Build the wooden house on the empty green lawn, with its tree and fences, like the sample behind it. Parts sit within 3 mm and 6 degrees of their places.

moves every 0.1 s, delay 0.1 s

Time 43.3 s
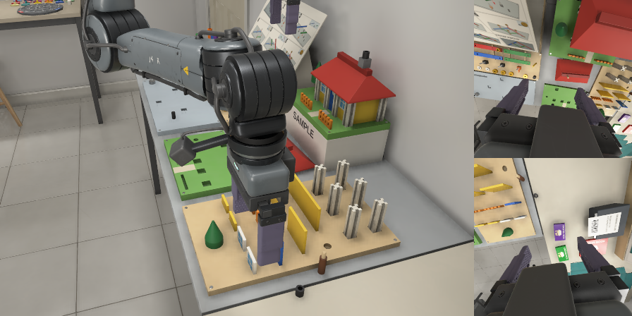C533 R505599353500600500530500404094e449553422 L529578524500600500530500404094e445546546

hold
R501501506 L495502505
R502502516 L487506512
R503503528 L478511521
R506504536 L470514527
R507504540 L467516531
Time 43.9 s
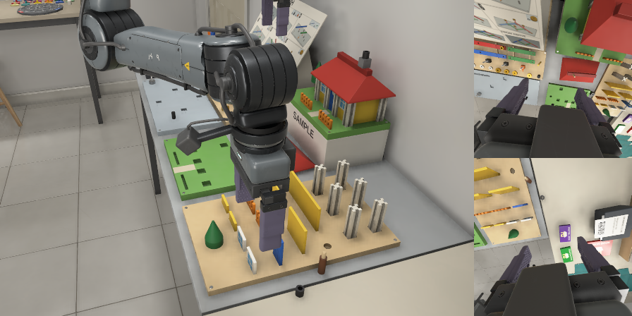C533 R506600362500600500530500404094e446553426 L522581530500600500530500404094e439548549

R507504542 L466517532
R507504542 L466517532
R507504541 L466516532
R507505541 L466516532
R507505541 L466516531
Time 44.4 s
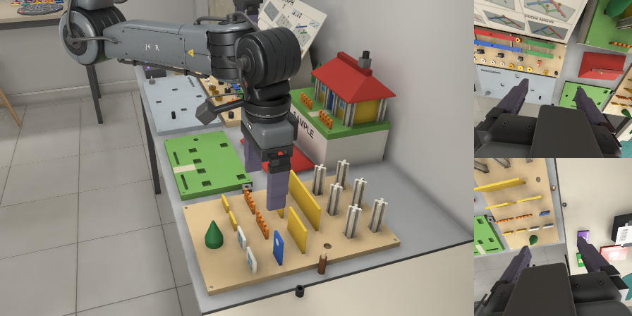C533 R510602385500600500530500404094e436553433 L504590548500600500530500404094e417553555

R507504542 L466516531
R506504542 L467516531
R507504541 L467516532
R508504541 L466516532
R507504541 L466516531
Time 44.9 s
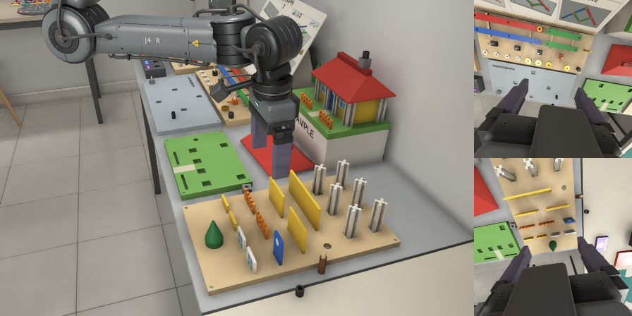C533 R514604408500600500529500404094e429552433 L485599566500600500530500404094e397553553

R507504541 L466516531
R506503535 L471514527
R504502526 L479511519
R503501515 L489506511
L496502504
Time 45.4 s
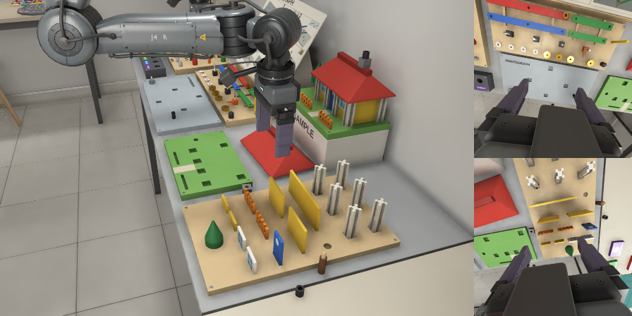C533 R516606426500600500529500404094e428551429 L470606579500600500530500404094e387550544

hold
L500500500
hold
L500500500 B502495500
R500500500 B506482500
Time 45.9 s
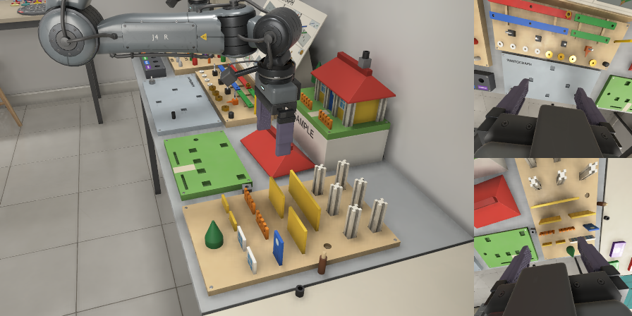C533 R517606427500600500530500404094e428552429 L469606580500600500530500404094e386550543

B510468500
B512461500
B511465500
B508478500
hold
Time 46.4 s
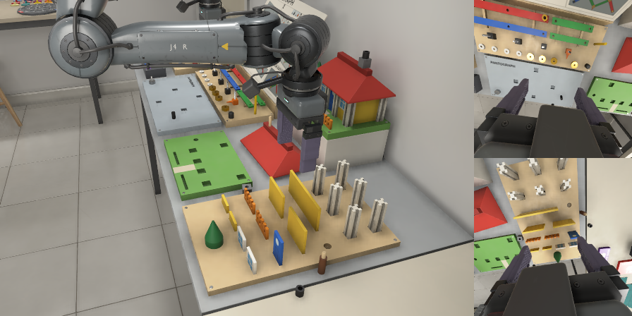C533 R527606412500600500530500404094e437552416 L480606565500600500530500404094e396550530

hold
hold
hold
hold
hold
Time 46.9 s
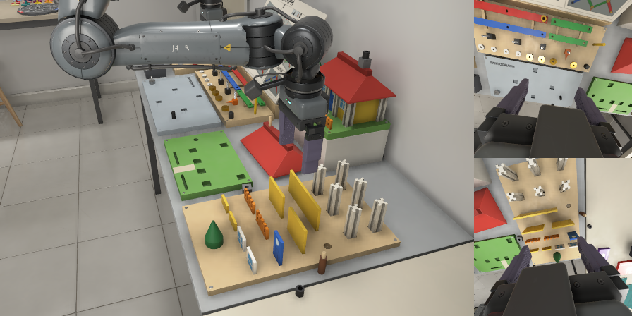C533 R527606412500600500530500404094e439552415 L480606565500600500530500404094e397550529

R502500495
R506503487500500500460
R511513477500500500460
R514525469500500500460
R514533467
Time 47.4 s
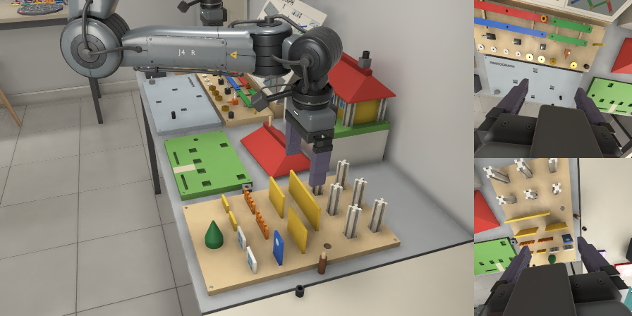C533 R531610405500600500530500404094e442552417 L480606565500600500530500404094e397550529

R514537467500500500460
R513538469499500500460
R512539472499500499463
R510535477
R507530484
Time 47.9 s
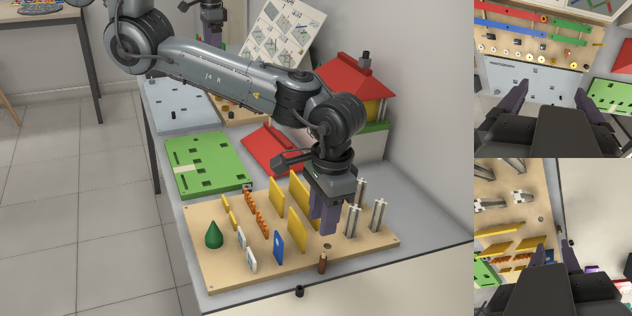C533 R538631388500600501530501405027e457554425 L480606565500600500530500404094e397550529

R504521490
R502513496
R501508499
R500505499
R500503499
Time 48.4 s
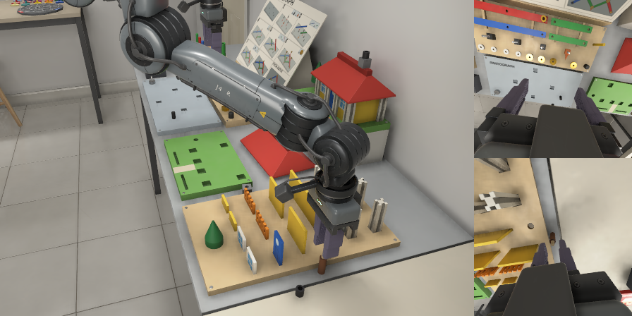C533 R539640385500600500530500405025e464553424 L480606565500600500530500404094e397550529

hold
R500500500
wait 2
R499515501
R499528502
R500522502
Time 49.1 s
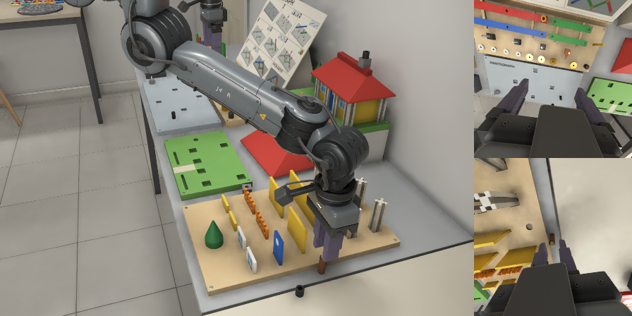C533 R539643385500600500530500405025e466553424 L480606565500600500530500404094e397550529

R501510501
hold
R499501500
R500500500500500501474
hold
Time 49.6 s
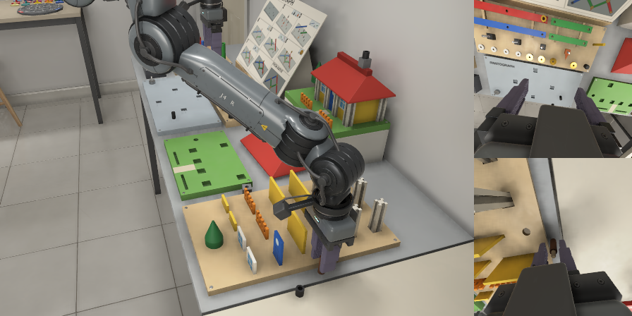C533 R539649385500600500530500405025e468553423 L480606565500600500530500404094e397550529

hold
hold
hold
hold
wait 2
Re494501493
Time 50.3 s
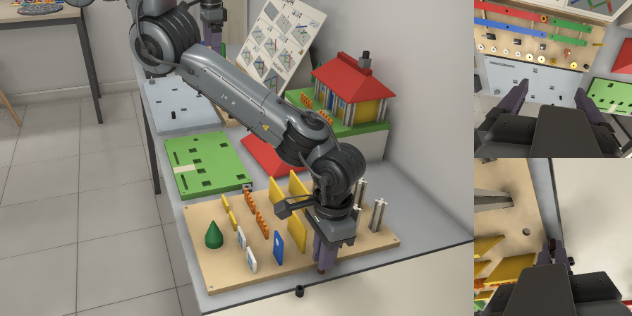C533 R539649385499600500530500405012e469553423 L480606565500600500530500404094e397550529

Re490501487
R499499499e491501488
R500492500e491501493
R500483501e489501498
R499469502
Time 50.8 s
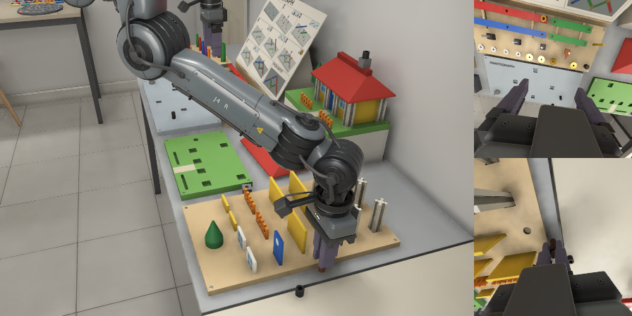C533 R539647385499600500530500404012e465553418 L480606565500600500530500404094e397550529

R496457506
R490455517
R483461529
R477471538
R474480543
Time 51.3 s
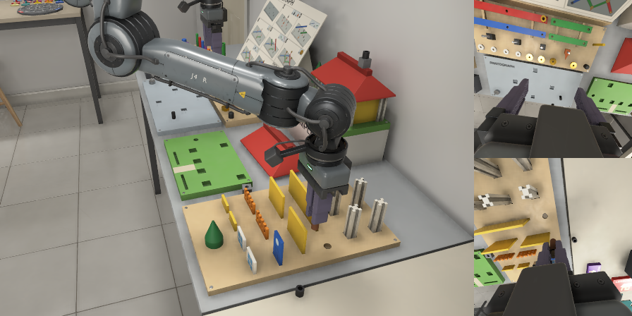C533 R534625394500600500530500405012e451554422 L480606565500600500530500404094e397550529

R473487546
R472492548
R472496548
R472499547
R472501548
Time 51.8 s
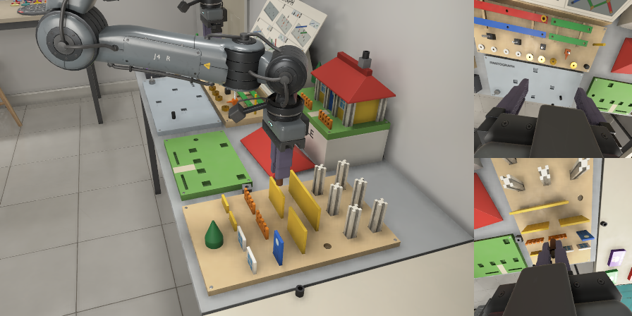C533 R519620420499600499530500404012e431550421 L480606565500600500530500404094e397550529

R472503548
R473505548
R472506547
R472507547
R472508547
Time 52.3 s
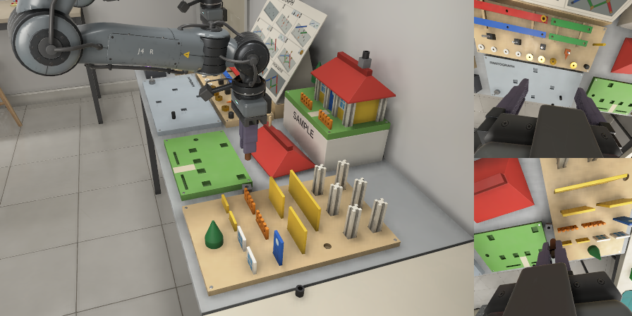C533 R503622446500600500530500404012e426547407 L480606565500600500530500404094e397550529

R473509547
R473510547
R472511547
R473512547e515507518
R473513547e511507526
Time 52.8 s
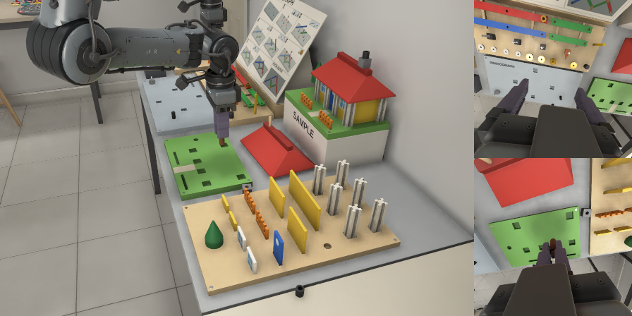C533 R488628472500600499530500404012e436549403 L480606565500600500530500404094e397550529

R473514547
R474516545
R474517543
R477517538
R482516531
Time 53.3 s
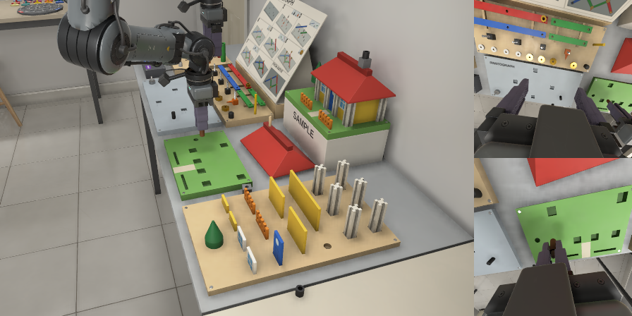C533 R473637496499600500530500404012e440552420 L480606565500600500530500404094e397550529

R489514520
R494511510
R498507503
R499504501
R500503500
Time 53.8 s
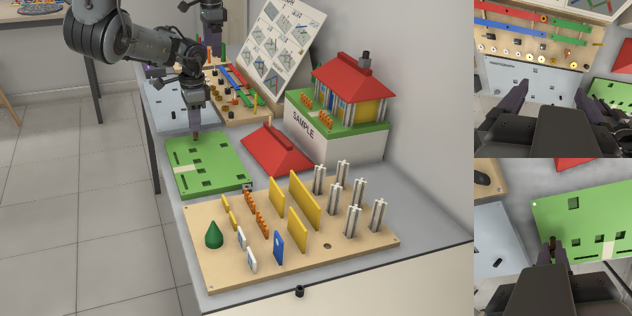C533 R469643504499600500530500405012e439551431 L480606565500600500530500404094e397550529

R500502499
hold
hold
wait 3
R500501501
R501503501
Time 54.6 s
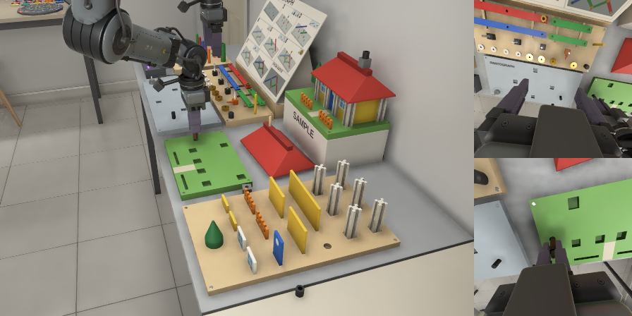C533 R469643504499600500530500405012e438551431 L480606565500600500530500404094e397550529

R501504501
R500504500
R499504501
R500505501
R500506500500501499500
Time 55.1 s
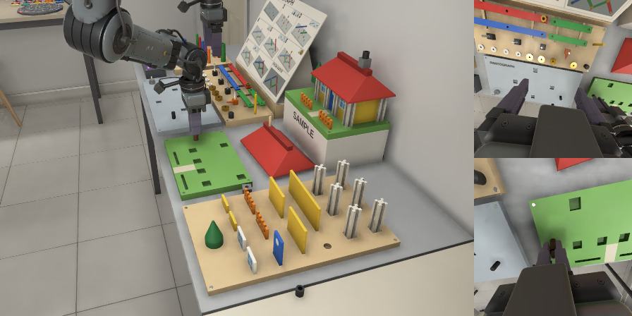C533 R469645504499600500530500405012e438551432 L480606565500600500530500404094e397550529

R500505500
R500504500500500500500
hold
hold
hold
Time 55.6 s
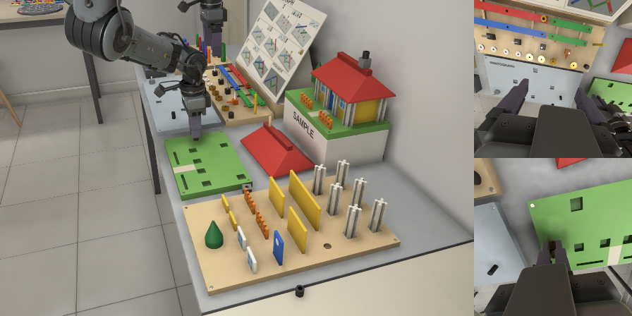C533 R469648504500600500529500404012e439551433 L480606565500600500530500404094e397550529

R500500500500500500512
hold
hold
hold
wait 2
R500497500
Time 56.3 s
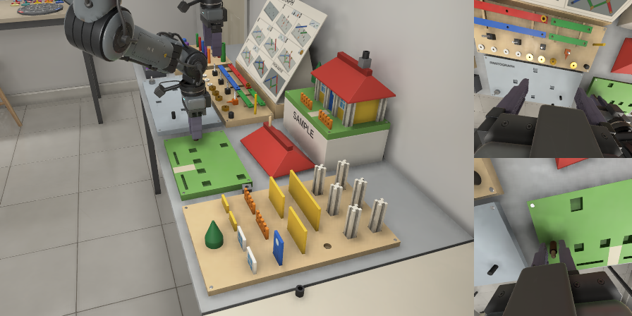C533 R469648504500600500529500404024e439551433 L480606565500600500530500404094e397550529

R500489500
R500479496
R502468490
R504466478500500500525
R506474464
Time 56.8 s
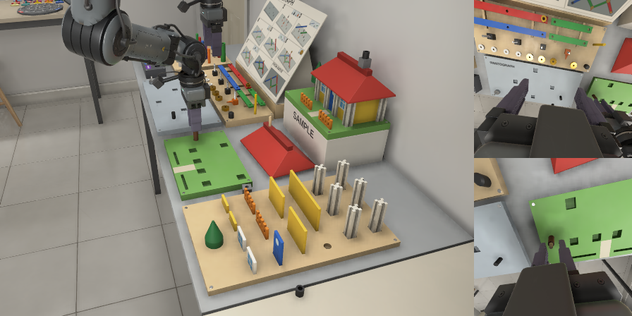C533 R469639502500600500529500404024e439551428 L480606565500600500530500404094e397550529

R508483453
R508489449
R509492448
R509494448
R509496448
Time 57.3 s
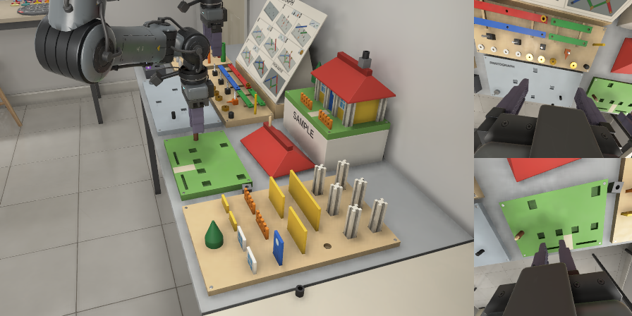C533 R473629478500600500529500404027e436550404 L480606565500600500530500404094e397550529

R509497449
R509498449
R510499449
R509500449
R509501448
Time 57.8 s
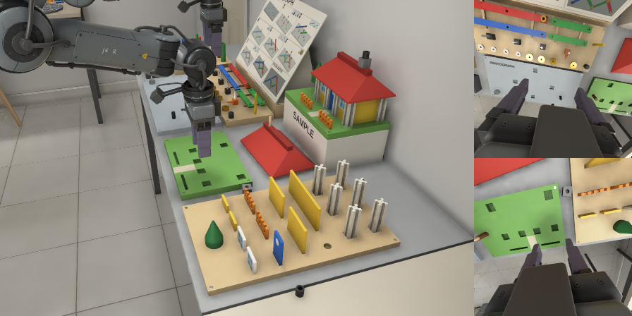C533 R478627450500600500529500404049e417539395 L480606565500600500530500404094e397550529

R509502447
R510503447
R510504448
R509506448e502505528
R507508453e509509513
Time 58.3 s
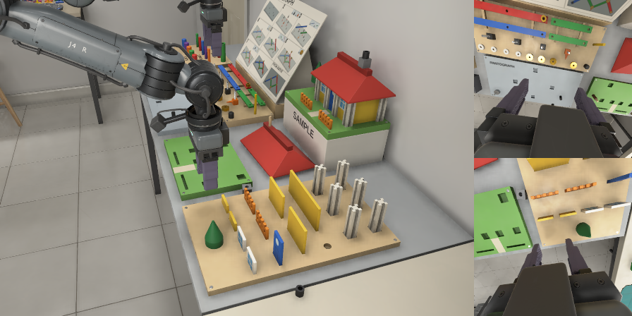C533 R483628421500600501529501404049e403534413 L480606565500600500530500404094e397550529

R506509460
R505510472
R503509484
R502508492
R501506497
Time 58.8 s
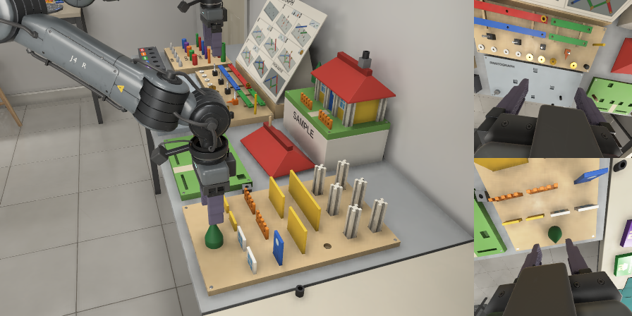C533 R486633403500600500529500404049e408539417 L480606565500600500530500404094e397550529

R500504500
R500502500
hold
hold
hold
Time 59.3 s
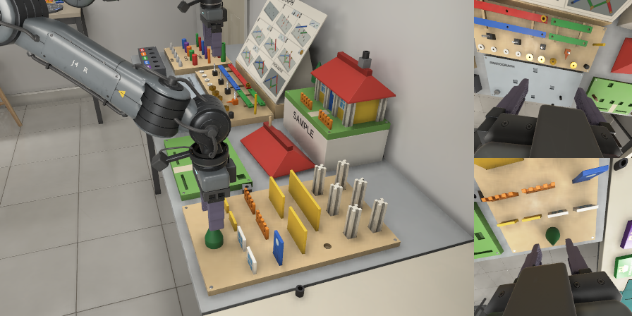C533 R486635402500600500529500404049e409539416 L480606565500600500530500404094e397550529

hold
R500511500
R500522500
R500526500
R500526500
R500522500
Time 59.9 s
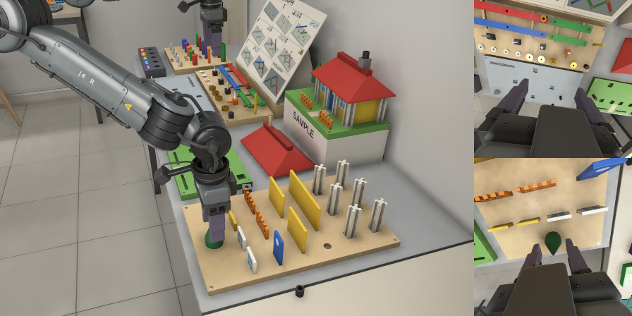C533 R486645402500600500529500404049e411540413 L480606565500600500530500404094e397550529

R501516500
R500510500
R500505500
hold
hold
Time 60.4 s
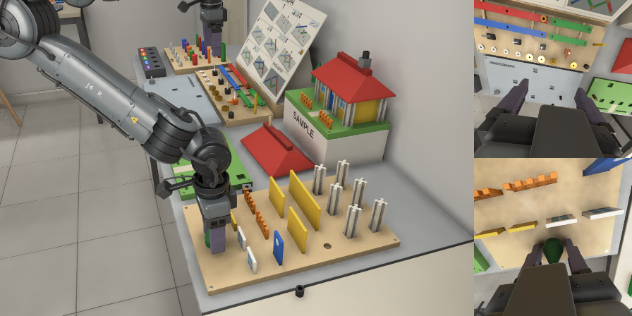C533 R486651402500600500529500404049e415542410 L480606565500600500530500404094e397550529

R500499500500499500460
R500500500500500500460
R500500500500500500460
hold
R500500500500500500460
R500500500500500500490
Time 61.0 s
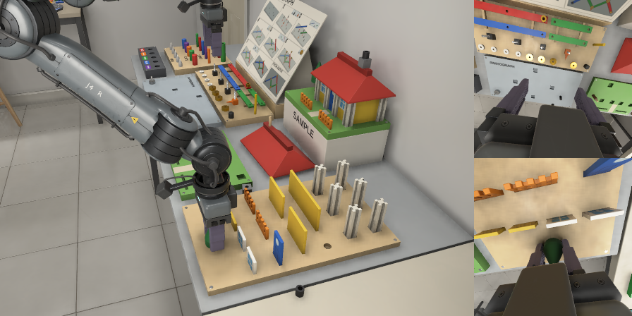C533 R486651402500600500530500405036e415542410 L480606565500600500530500404094e397550529

R500499501500500500490
R499494505500500500490
R497489512
R495485527
R493483540
R492484548
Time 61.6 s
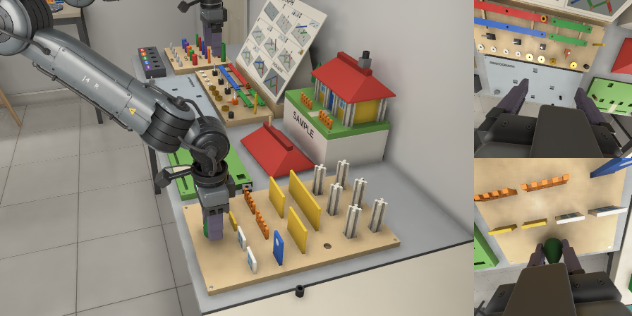C533 R485647408500600500530500404036e412540412 L480606565500600500530500404094e397550529

R491487550
R492489551
R492489552
R491490552
R491492552e515508495
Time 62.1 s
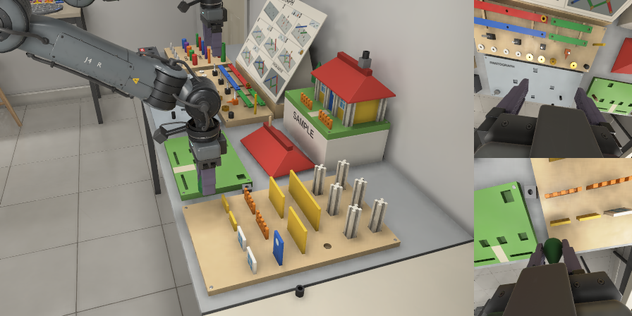C533 R481639436500600500530500404036e409538407 L480606565500600500530500404094e397550529

R491493552
R491493553
R491494552
R491494552
R491495553
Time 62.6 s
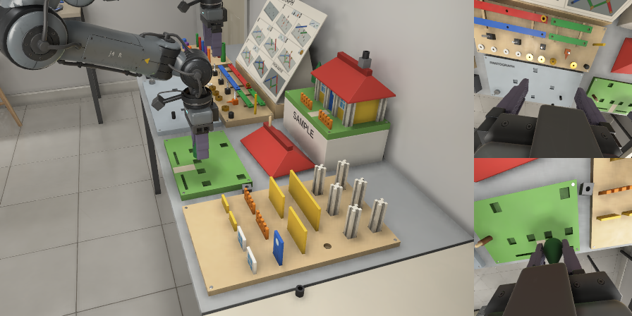C533 R476635465500600500530500404036e421544407 L480606565500600500530500404094e397550529

R491496553
R491498552
R492500550
R492502544
R494504536
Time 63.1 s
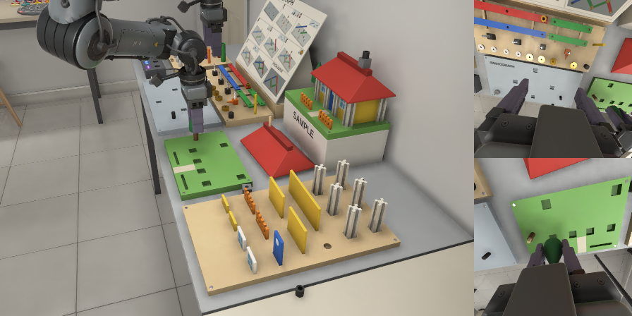C533 R471634493500600500530500404036e432550424 L480606565500600500530500404094e397550529

R496507522e506500517
R498508511e505501506
R500507503e503501500
R500504501e502501498
Re502501497
